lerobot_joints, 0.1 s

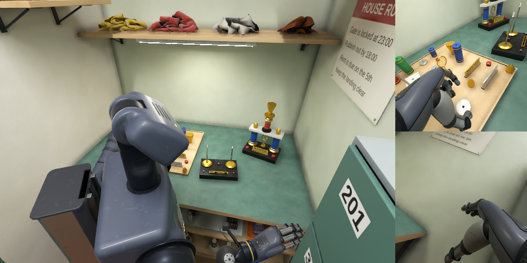R joints -11 13 -38 128 -70 -45 63, 469 -83 908, 84 -2 -54, 54 -2 84, 96, tips 15 -12 123, 21 106 124, 4 106 125, -13 107 122, -28 104 102. L joints -48 14 90 109 92 -88 -18, 90 564 874, 22 -37 -90, -86 -50 0, 42, tips 15 -8 117, 15 -86 119, 6 -44 74, -10 -40 66, -21 -39 60. Torso joints 650. Base. Camera 78 -361 1602, 24 80 -55, 96 -29 -1
{"right_j1.pos": -10.7, "right_j2.pos": 12.8, "right_j3.pos": -38.3, "right_j4.pos": 128.2, "right_j5.pos": -70.4, "right_j6.pos": -44.9, "right_j7.pos": 63.5, "right_grip.pos": 100, "right_thumb_x.pos": 15.0, "right_thumb_y.pos": -12.1, "right_thumb_z.pos": 123.0, "right_index_x.pos": 21.1, "right_index_y.pos": 105.7, "right_index_z.pos": 124.2, "right_middle_x.pos": 3.9, "right_middle_y.pos": 106.4, "right_middle_z.pos": 125.3, "right_ring_x.pos": -12.5, "right_ring_y.pos": 106.7, "right_ring_z.pos": 121.6, "right_little_x.pos": -28.2, "right_little_y.pos": 104.4, "right_little_z.pos": 102.2, "left_j1.pos": -48.4, "left_j2.pos": 14.2, "left_j3.pos": 90.0, "left_j4.pos": 109.2, "left_j5.pos": 92.0, "left_j6.pos": -88.3, "left_j7.pos": -17.7, "left_grip.pos": 43, "left_thumb_x.pos": 15.5, "left_thumb_y.pos": -8.1, "left_thumb_z.pos": 117.0, "left_index_x.pos": 15.0, "left_index_y.pos": -85.8, "left_index_z.pos": 118.5, "left_middle_x.pos": 6.5, "left_middle_y.pos": -43.8, "left_middle_z.pos": 73.7, "left_ring_x.pos": -10.1, "left_ring_y.pos": -40.2, "left_ring_z.pos": 65.8, "left_little_x.pos": -21.1, "left_little_y.pos": -39.5, "left_little_z.pos": 59.6, "t1.pos": 649.6, "forward.pos": 0.0, "left.pos": 0.0, "turn_left.pos": 0.0}

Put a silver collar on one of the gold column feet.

{"right_j1.pos": -10.6, "right_j2.pos": 12.7, "right_j3.pos": -38.3, "right_j4.pos": 128.3, "right_j5.pos": -70.1, "right_j6.pos": -45.0, "right_j7.pos": 63.1, "right_grip.pos": 100, "right_thumb_x.pos": 14.9, "right_thumb_y.pos": -12.0, "right_thumb_z.pos": 123.1, "right_index_x.pos": 21.1, "right_index_y.pos": 105.6, "right_index_z.pos": 124.3, "right_middle_x.pos": 3.9, "right_middle_y.pos": 106.3, "right_middle_z.pos": 125.3, "right_ring_x.pos": -12.6, "right_ring_y.pos": 106.7, "right_ring_z.pos": 121.6, "right_little_x.pos": -28.2, "right_little_y.pos": 104.3, "right_little_z.pos": 102.2, "left_j1.pos": -48.1, "left_j2.pos": 13.5, "left_j3.pos": 89.0, "left_j4.pos": 107.4, "left_j5.pos": 91.4, "left_j6.pos": -87.6, "left_j7.pos": -20.2, "left_grip.pos": 44, "left_thumb_x.pos": 14.9, "left_thumb_y.pos": -7.4, "left_thumb_z.pos": 116.7, "left_index_x.pos": 15.0, "left_index_y.pos": -85.8, "left_index_z.pos": 118.6, "left_middle_x.pos": 6.5, "left_middle_y.pos": -43.9, "left_middle_z.pos": 73.5, "left_ring_x.pos": -10.2, "left_ring_y.pos": -40.2, "left_ring_z.pos": 65.5, "left_little_x.pos": -20.8, "left_little_y.pos": -39.5, "left_little_z.pos": 59.7, "t1.pos": 648.2, "forward.pos": 0.0, "left.pos": 0.0, "turn_left.pos": 0.0}
